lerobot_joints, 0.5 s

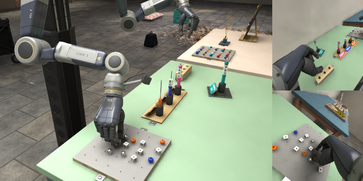R joints 55 24 -74 76 -15 -80 101, 487 -337 16, 14 3 -99, 20 -98 0, 12, tips 15 28 124, 15 66 125, 7 44 74, -10 40 66, -21 39 60. L joints 67 24 -35 95 62 -92 -30, 451 302 205, 1 -41 -91, -93 33 -15, 18, tips 15 -23 124, 15 -71 126, 6 -43 74, -10 -40 66, -21 -39 59. Torso joints 704. Base. Camera 824 -792 487, -45 76 -47, 86 51 0
{"right_j1.pos": 55.1, "right_j2.pos": 23.9, "right_j3.pos": -73.6, "right_j4.pos": 75.6, "right_j5.pos": -14.9, "right_j6.pos": -80.0, "right_j7.pos": 101.3, "right_grip.pos": 12, "right_thumb_x.pos": 14.9, "right_thumb_y.pos": 28.1, "right_thumb_z.pos": 124.1, "right_index_x.pos": 15.1, "right_index_y.pos": 65.5, "right_index_z.pos": 125.0, "right_middle_x.pos": 6.7, "right_middle_y.pos": 43.9, "right_middle_z.pos": 74.2, "right_ring_x.pos": -9.8, "right_ring_y.pos": 40.1, "right_ring_z.pos": 65.9, "right_little_x.pos": -21.0, "right_little_y.pos": 39.0, "right_little_z.pos": 59.5, "left_j1.pos": 67.5, "left_j2.pos": 24.0, "left_j3.pos": -35.2, "left_j4.pos": 94.7, "left_j5.pos": 61.9, "left_j6.pos": -91.8, "left_j7.pos": -30.4, "left_grip.pos": 19, "left_thumb_x.pos": 15.2, "left_thumb_y.pos": -23.4, "left_thumb_z.pos": 124.2, "left_index_x.pos": 15.3, "left_index_y.pos": -70.5, "left_index_z.pos": 125.6, "left_middle_x.pos": 6.3, "left_middle_y.pos": -43.2, "left_middle_z.pos": 74.1, "left_ring_x.pos": -9.8, "left_ring_y.pos": -40.0, "left_ring_z.pos": 66.2, "left_little_x.pos": -21.1, "left_little_y.pos": -38.8, "left_little_z.pos": 59.5, "t1.pos": 704.2, "forward.pos": 0.0, "left.pos": 0.0, "turn_left.pos": 0.0}

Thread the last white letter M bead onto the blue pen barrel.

{"right_j1.pos": 55.1, "right_j2.pos": 23.9, "right_j3.pos": -73.6, "right_j4.pos": 75.7, "right_j5.pos": -14.9, "right_j6.pos": -80.0, "right_j7.pos": 101.2, "right_grip.pos": 2, "right_thumb_x.pos": 15.0, "right_thumb_y.pos": 34.8, "right_thumb_z.pos": 124.1, "right_index_x.pos": 15.4, "right_index_y.pos": 57.8, "right_index_z.pos": 125.1, "right_middle_x.pos": 6.6, "right_middle_y.pos": 43.8, "right_middle_z.pos": 73.5, "right_ring_x.pos": -9.8, "right_ring_y.pos": 40.0, "right_ring_z.pos": 65.9, "right_little_x.pos": -20.7, "right_little_y.pos": 39.0, "right_little_z.pos": 59.6, "left_j1.pos": 67.5, "left_j2.pos": 24.0, "left_j3.pos": -35.2, "left_j4.pos": 94.7, "left_j5.pos": 61.9, "left_j6.pos": -91.8, "left_j7.pos": -30.4, "left_grip.pos": 19, "left_thumb_x.pos": 15.1, "left_thumb_y.pos": -23.0, "left_thumb_z.pos": 124.1, "left_index_x.pos": 14.9, "left_index_y.pos": -69.9, "left_index_z.pos": 124.8, "left_middle_x.pos": 6.3, "left_middle_y.pos": -43.3, "left_middle_z.pos": 74.3, "left_ring_x.pos": -9.9, "left_ring_y.pos": -40.0, "left_ring_z.pos": 65.9, "left_little_x.pos": -20.8, "left_little_y.pos": -38.8, "left_little_z.pos": 59.5, "t1.pos": 704.2, "forward.pos": 0.1, "left.pos": 0.0, "turn_left.pos": 0.0}
